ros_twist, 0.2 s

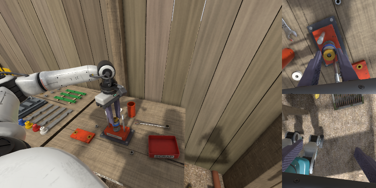R 300 -270 361, 0 0 -100, 0 -100 0, 128. L 368 416 121, 0 -1 -100, -99 -13 0, 36. Base. Camera 138 56 544, 64 53 -56, 64 -77 0

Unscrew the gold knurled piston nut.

right_twist: {linear: {x: 0.000, y: 0.000, z: 0.000}, angular: {x: 0.00, y: 0.00, z: 0.00}}
right_gripper: {position: 0.128}
left_twist: {linear: {x: 0.000, y: 0.002, z: 0.000}, angular: {x: 0.01, y: -0.01, z: -2.18}}
left_gripper: {position: 0.036}
cmd_vel: {linear: {x: 0.000, y: 0.000}, angular: {z: 0.00}}
